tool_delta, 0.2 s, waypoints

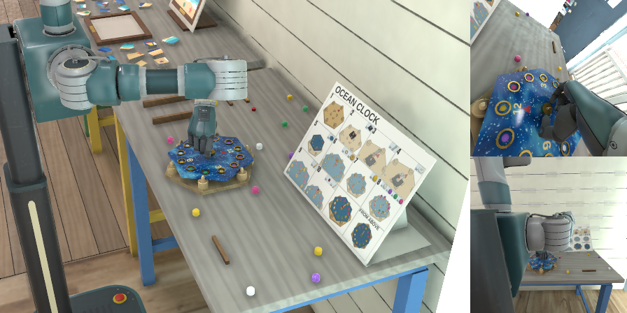R -75 1003 1534, -1 100 0, -7 0 -100, 18, tips 17 24 107, 17 70 108, 7 44 74, -10 40 66, -21 39 59. Base. Camera 1049, 0 55 83, 100 0 0

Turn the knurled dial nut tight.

R500501500500501489499t500500500i500500500m500499499r500500499l501499500 B500500500
